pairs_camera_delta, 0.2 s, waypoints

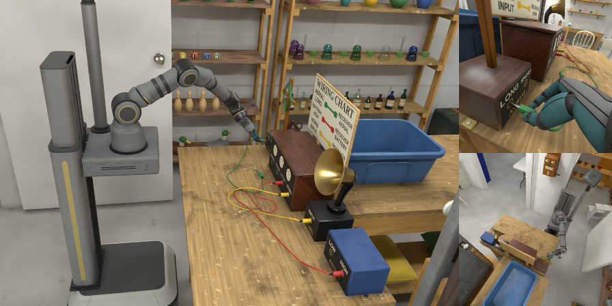R 130 -60 1781, 53 70 48, 14 48 -87, 2, tips 14 29 104, 13 50 106, 6 38 53. Base. Camera 847, 6 -88 -48

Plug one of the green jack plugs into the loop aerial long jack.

position x=+8 y=+0 z=+4 rotation rx=+0.1 ry=+0.0 rz=-0.1 grip=-2 thumb thumb_x=+2 thumb_y=+17 thumb_z=-6 index index_x=+3 index_y=-18 index_z=-7 middle middle_x=+0 middle_y=+0 middle_z=+0
